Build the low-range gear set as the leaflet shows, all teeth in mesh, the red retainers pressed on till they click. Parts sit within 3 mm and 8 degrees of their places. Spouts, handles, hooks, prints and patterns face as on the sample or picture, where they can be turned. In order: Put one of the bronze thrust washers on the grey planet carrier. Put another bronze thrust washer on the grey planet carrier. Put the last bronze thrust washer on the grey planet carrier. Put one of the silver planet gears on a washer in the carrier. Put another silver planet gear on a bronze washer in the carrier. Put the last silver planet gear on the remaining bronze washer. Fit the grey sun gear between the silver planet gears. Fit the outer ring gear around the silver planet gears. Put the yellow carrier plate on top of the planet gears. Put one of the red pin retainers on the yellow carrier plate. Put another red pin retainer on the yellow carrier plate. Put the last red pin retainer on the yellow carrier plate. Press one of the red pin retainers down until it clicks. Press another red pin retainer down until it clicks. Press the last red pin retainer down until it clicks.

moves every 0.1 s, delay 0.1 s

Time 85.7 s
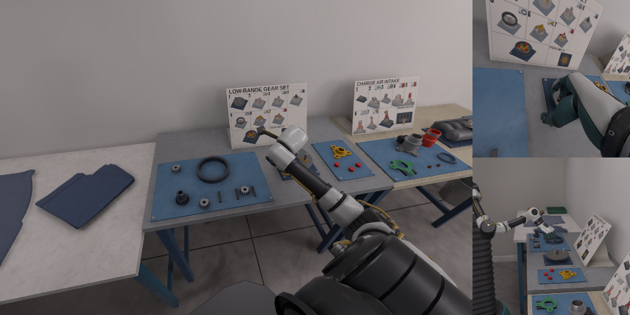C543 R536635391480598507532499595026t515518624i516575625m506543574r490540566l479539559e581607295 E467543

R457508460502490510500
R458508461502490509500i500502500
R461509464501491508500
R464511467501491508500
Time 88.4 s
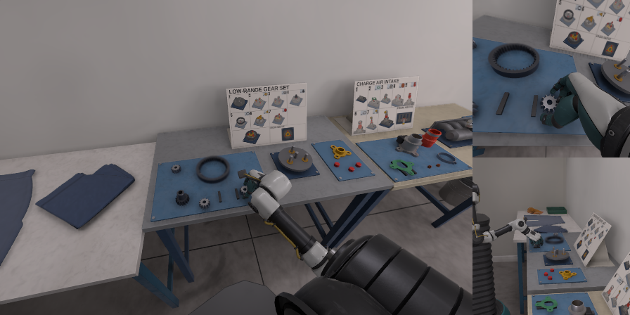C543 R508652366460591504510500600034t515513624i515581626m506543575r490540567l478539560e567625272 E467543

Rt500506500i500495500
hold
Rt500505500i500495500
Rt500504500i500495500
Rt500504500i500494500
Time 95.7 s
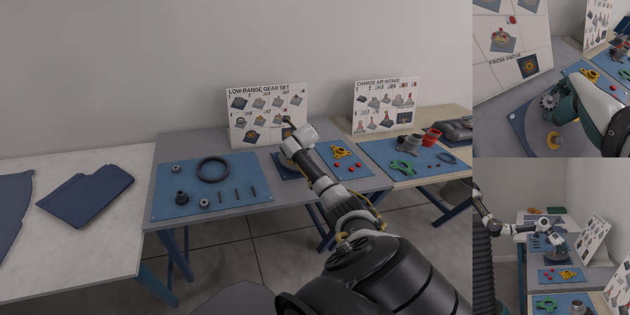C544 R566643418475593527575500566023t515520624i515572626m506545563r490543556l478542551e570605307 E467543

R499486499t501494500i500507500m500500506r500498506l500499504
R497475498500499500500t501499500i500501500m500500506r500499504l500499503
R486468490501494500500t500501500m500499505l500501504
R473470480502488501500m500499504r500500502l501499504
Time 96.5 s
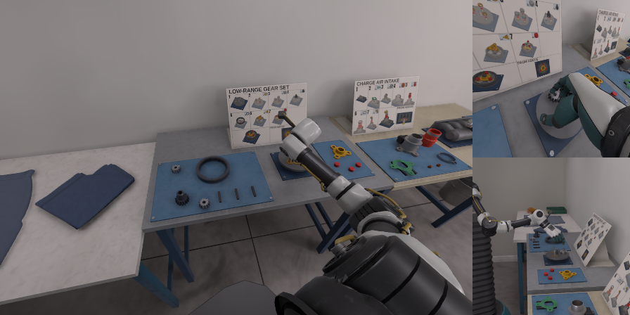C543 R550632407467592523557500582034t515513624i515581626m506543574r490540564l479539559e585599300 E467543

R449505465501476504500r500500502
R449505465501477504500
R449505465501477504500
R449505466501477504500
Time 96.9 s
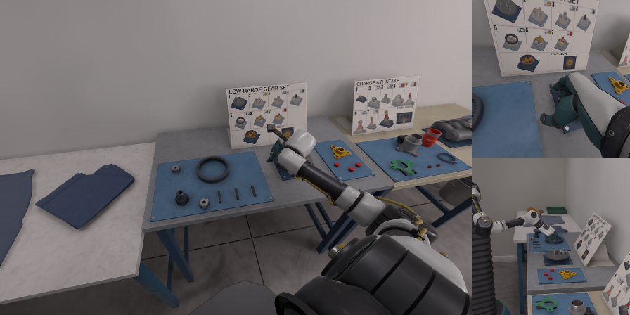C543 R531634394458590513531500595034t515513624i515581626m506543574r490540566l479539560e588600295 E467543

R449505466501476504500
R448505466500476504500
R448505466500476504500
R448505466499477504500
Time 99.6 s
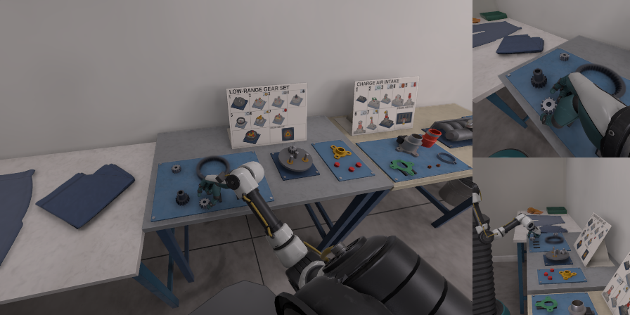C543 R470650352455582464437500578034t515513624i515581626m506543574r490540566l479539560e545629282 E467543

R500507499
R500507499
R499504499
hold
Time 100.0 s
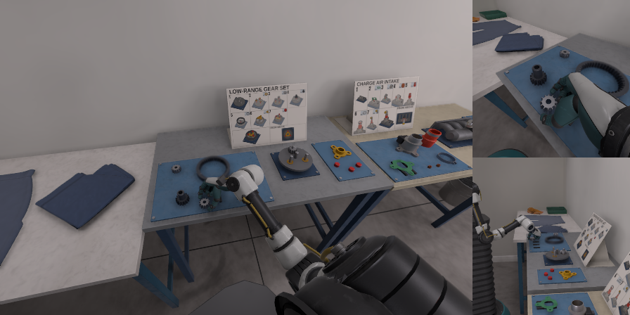C543 R470653352455582464437500578034t515513624i515581626m506543574r490540566l479539560e544629281 E467543

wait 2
Rt500505500i499495500
hold
Ri500495500
Rt500504500i500493500
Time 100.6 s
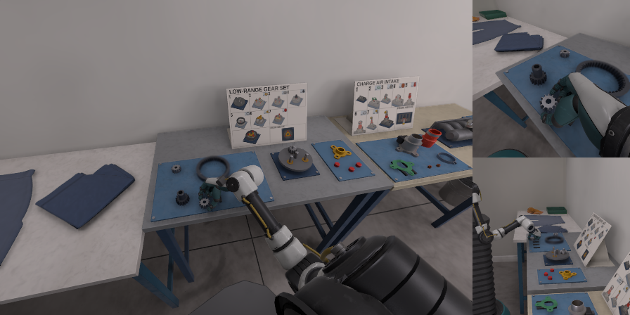C543 R470653352455582464437500578029t515516624i515577626m506543574r490540566l479539560e544629281 E467543

Rt500504500i500493499
Rt500504500i500493499
Rt500504500i500496500
Rt500504499i501495499
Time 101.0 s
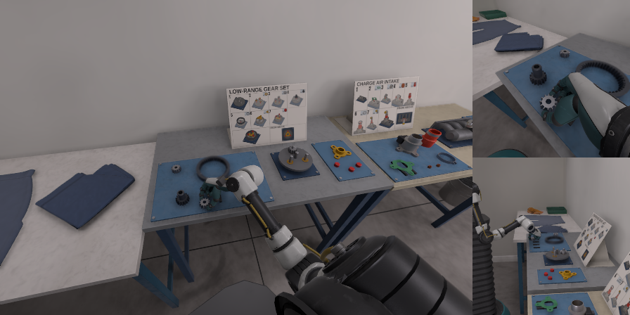C543 R470653352455582464437500578022t515520625i515571626m506543574r490540566l479539560e544629281 E467543

Rt501513498i502486497m500500498r500500497l500501498
Rt502521495i503478494m500500497l501500497
R500496499t502522494i503478493m500500497r500500497l501500497
R500493499t502524494i503477493m500500497r500500497l501501497
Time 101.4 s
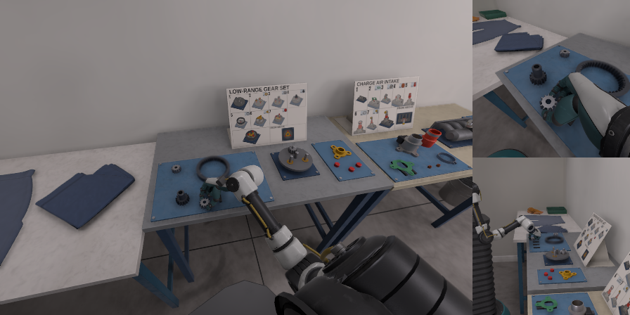C543 R470653352455582464437500578019t515522624i515568625m506543571r490540563l479539557e544629281 E467543

R499487499m500500497r500500497l501500497
R499481499m500500497r500500497l500500498
R499482499t502523494m500500497r500500497l500500498
R500488499
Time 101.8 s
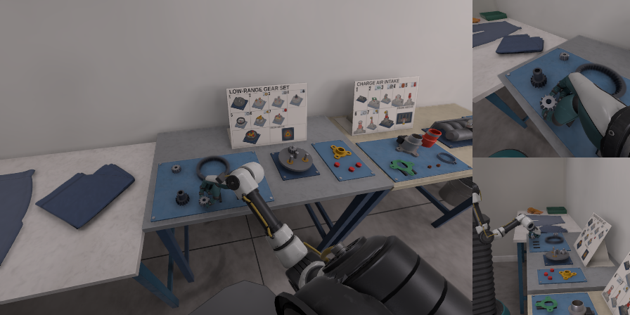C543 R470648351455582464438500578018t515522624i515568625m507543568r490540560l479539554e545629282 E467543

Rm500500497r500501498l500501498
hold
hold
R506492502500506500500m500501498r499501499l500501499
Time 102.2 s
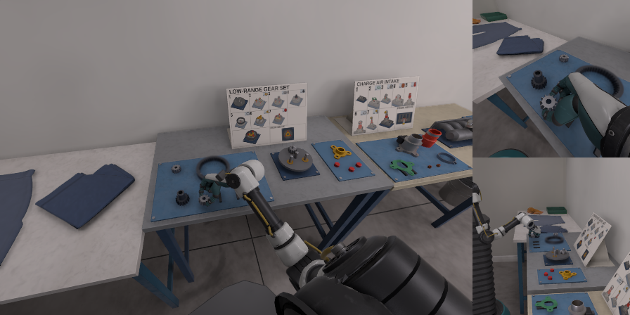C543 R470647351455582464437500578018t515522624i515568625m507543564r490541557l479540552e545629282 E467543

R514486506500514499500
R526483510500523499500
R534486512500529500500m500501500r500502499
R540489514500533500500
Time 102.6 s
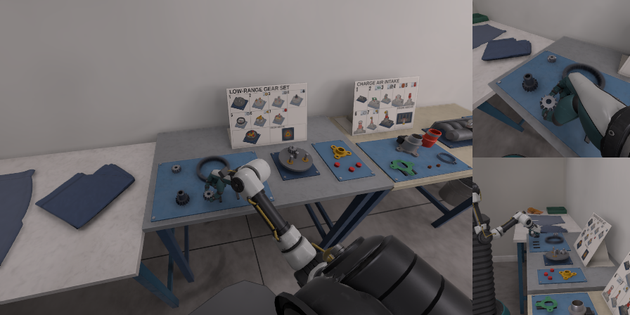C543 R478642356448582476459500591019t515522624i515568625m507545563r490542556l478541551e553628279 E467543

R542490516501534500500
R544491518501534499500
R546492520500535499500
R548492521500535499500
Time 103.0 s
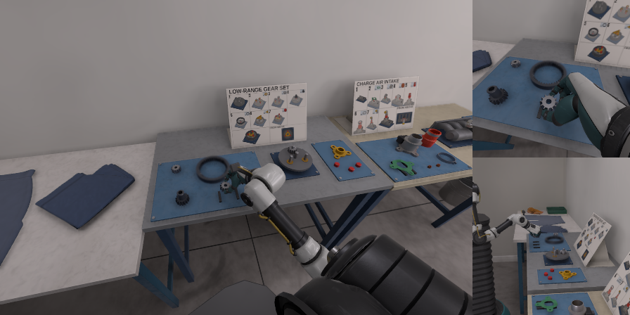C543 R494639363443582501502500600019t515522624i515568625m507545563r490543556l478541551e564626274 E467543

R551491523500535499500
R554491524500534499500
R556491525500533499500
R556491526500532499500
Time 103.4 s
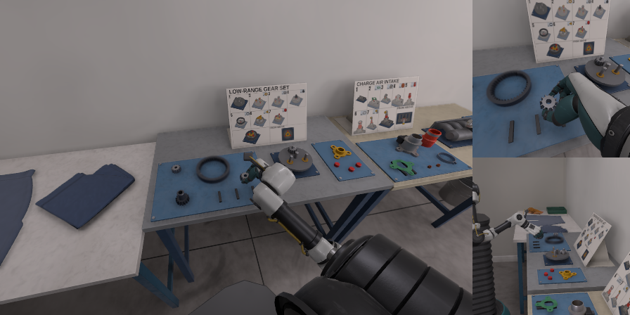C543 R514636373449582524544501590019t515522624i515568625m507545563r490543556l478541551e574620277 E467543

R556491526500531499500
R556491526500529499500
R556491527500527499500
R556490527500526499500
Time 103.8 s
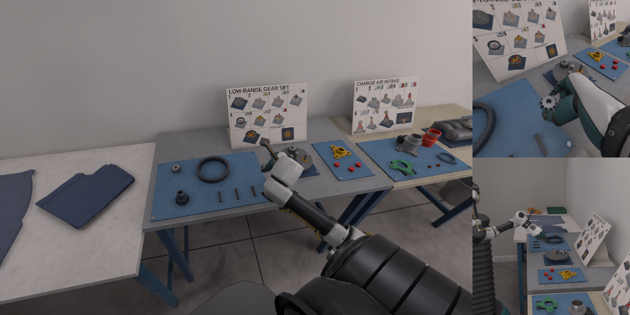C543 R533634382460583540571500571019t515522624i515568625m507545563r490543556l478541551e582613282 E467543

R556490527499525499500
R556490527499524499500
R555490527500522499500
R553491526500520499500
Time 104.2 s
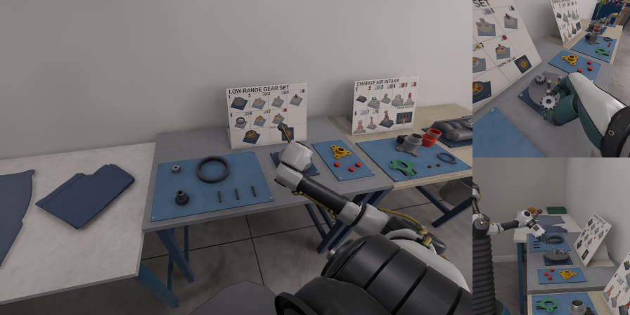C543 R557631394476583550591500542019t515522624i515568625m507545563r490543556l478541551e591599293 E467543

R550493524500518499500
R543498520500515500500
R535502516500512500500
R521506510500508500500
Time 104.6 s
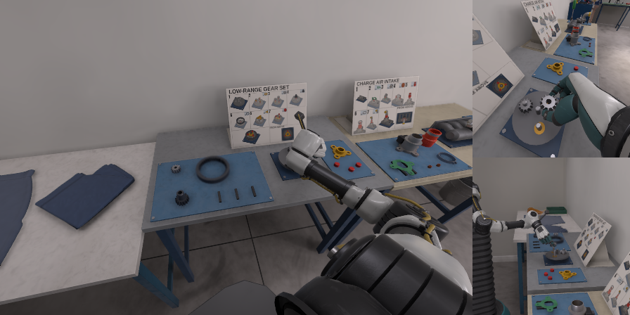C544 R573630402486583554597500525019t515522624i515568625m507545563r490543556l478541551e591595297 E467543

R510507505500504499500
R502506501
R500503499
hold
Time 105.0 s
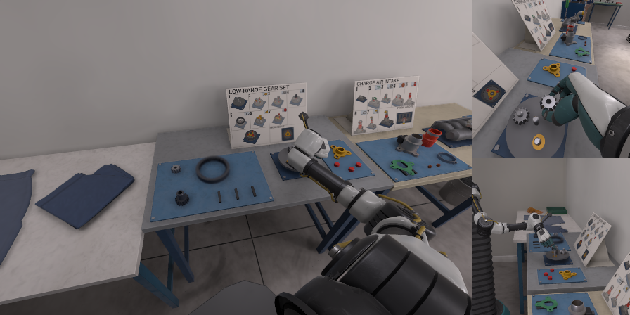C544 R577633404489584554598500519019t515522624i515568625m507545563r490543556l478541551e587599298 E467543

R500499499
hold
hold
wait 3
R498498499
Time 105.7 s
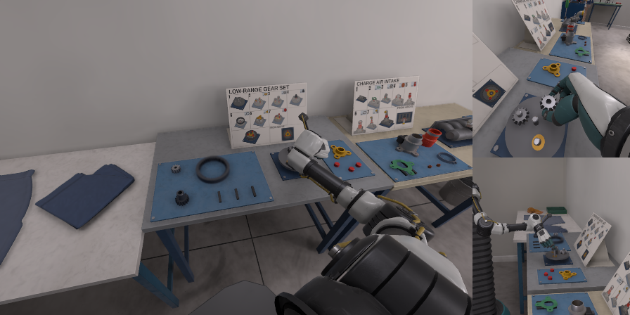C544 R578633404490583554598500519019t515522624i515568625m507545563r490543556l478541551e587599298 E467543

R498497499
hold
hold
hold
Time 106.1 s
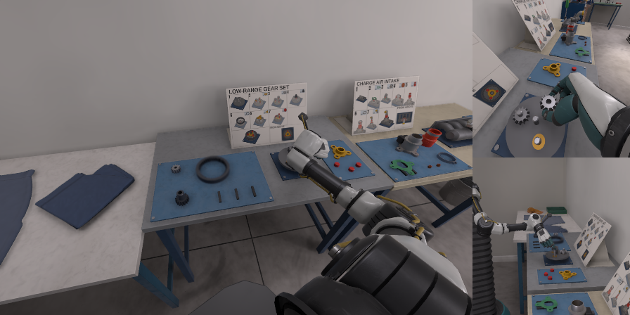C544 R577633404490583554598500519019t515522624i515568625m507545563r490543556l478541551e587599298 E467543

R499499499
R499500499499500500500
R499502499
R499502499
R499502499
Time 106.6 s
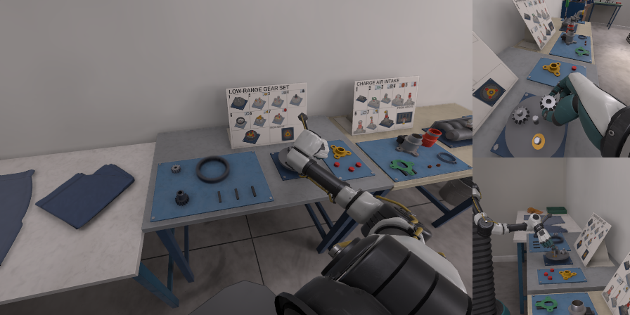C544 R577634404489584553598500519019t515522624i515568625m507545563r490543556l478541551e586600298 E467543

R499503499
R499507499
R499511499
R499513499
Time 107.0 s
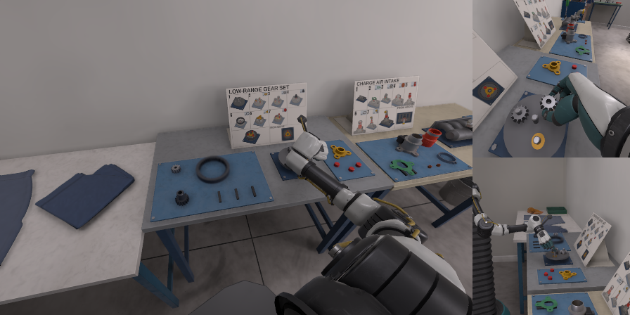C543 R577637404489584553598500520019t515522624i515568625m507545563r490543556l478541551e584602297 E467543

R499512499
R499512499
R499511499
R499507499
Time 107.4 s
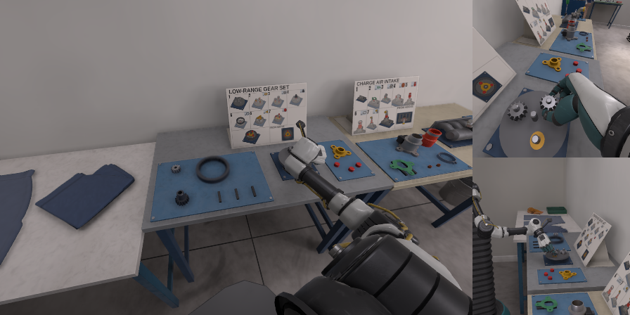C544 R577643404489584553598500519019t515522624i515568625m507545563r490543556l478541551e582605296 E467543

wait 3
Rt501512497i502488497
R499497499t500501500i500499500
Rt500498500i500502500
Rt500496500i500504500
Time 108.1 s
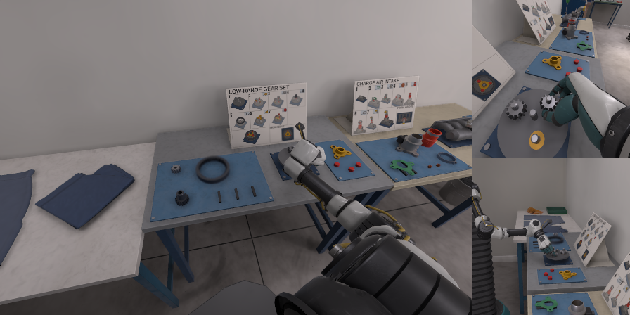C543 R577643404489584553598500519022t514520624i514570626m507545563r490543556l478541551e581606296 E467543

Rt500490500i500511500m500499503r500499502l500499501
R500495499t501490500i501512500m500499507r500500504l500499504
R499486499t501496500i501507500m500498507r500499504l500499503
R496475499i500501500m500500506r500497504l501499505
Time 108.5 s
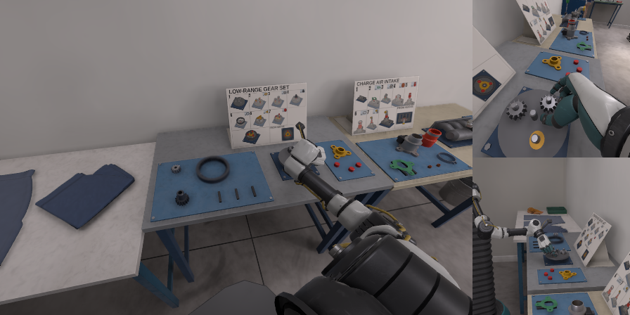C543 R577642404490584553598500519036t515511624i515582626m507543569r490542560l478540554e582605296 E467543

R482468499501496500500m500500504r500498504l501499504
R466469497502491500500t500501500m500500503r500498503l501499504
R450479496502486501500r500500502l500500502
R442491496502483501500r500500502
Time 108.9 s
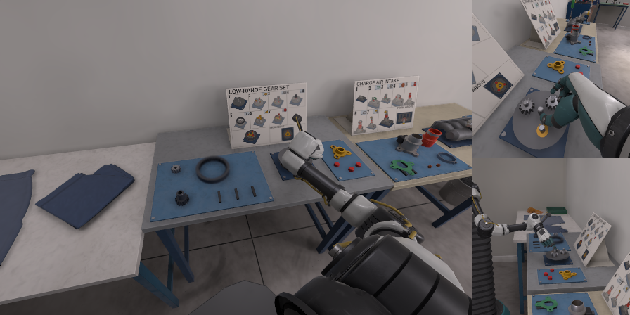C543 R569632404486583554596499526034t515513624i515581626m507543573r490540564l479539559e584603297 E467543

R437500496502482501500l500500501
R436504496502482501500r500500502
R437504496503482501500
R437504496503482502500
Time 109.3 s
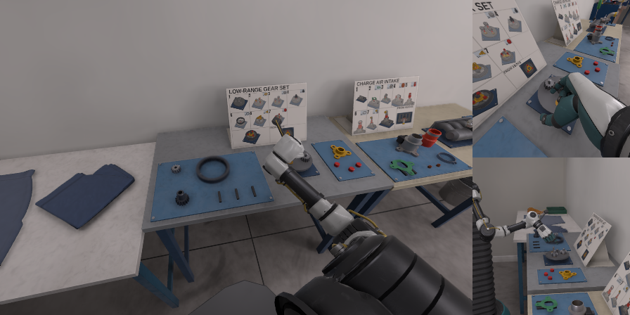C543 R546632402473582551588500547034t515513624i515581626m507543574r490540566l478539560e573612296 E467543

R437504496503482502500
R437504496502483502500
R438504496502483502500
R438504496502482502500
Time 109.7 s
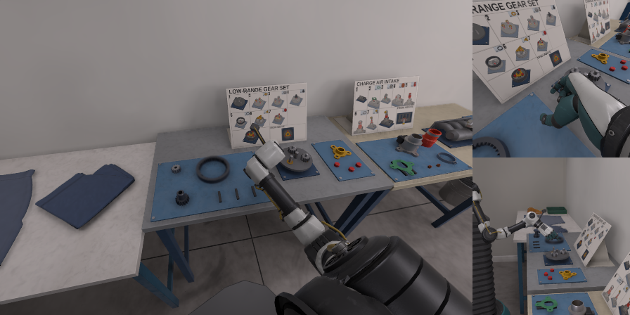C543 R522634401460579546575500566034t515513624i515581626m507543574r490540566l478539560e557622293 E467543

R438504496502482502500
R437503497502482502500
R437504497501483503500
R438504496501483503500
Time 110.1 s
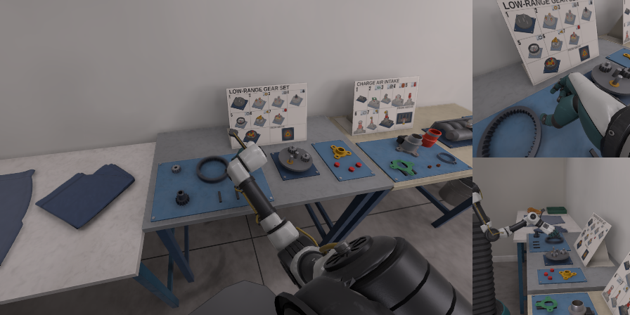C543 R496637400447577536556500583034t515513624i515581626m507543574r490540566l478539560e536626291 E467543

R438504496501482503500
R437503496502482503500
R438503497502482503500
R438503496501483503500
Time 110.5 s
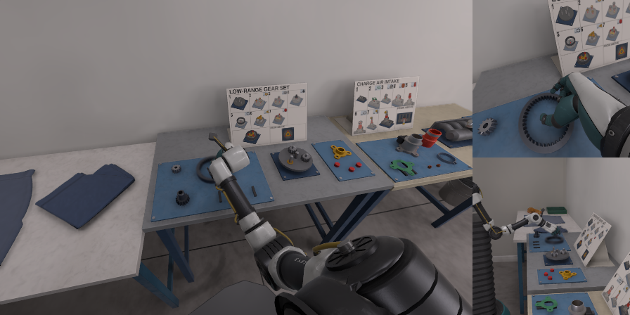C543 R472639398438575523535500594034t515513624i515581626m507543574r490540566l478539560e522625291 E467543

R438503497501483502500
R438503496501483502500
R440504497501483503500
R444506497500484503500
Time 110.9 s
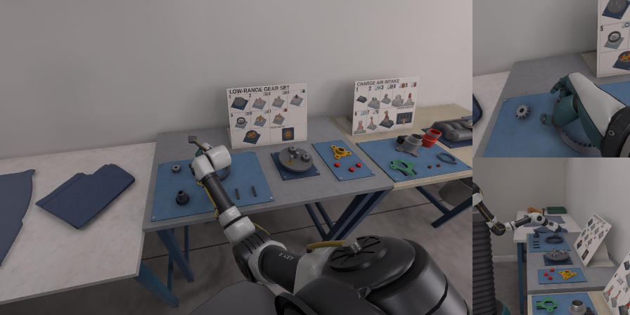C543 R449640397432573510514500599034t515513624i515581626m507543574r490540566l478539560e509620294 E467543

R453508497500487502500
R463510497500490501500
R478512497500494501500
R489512498500496501500
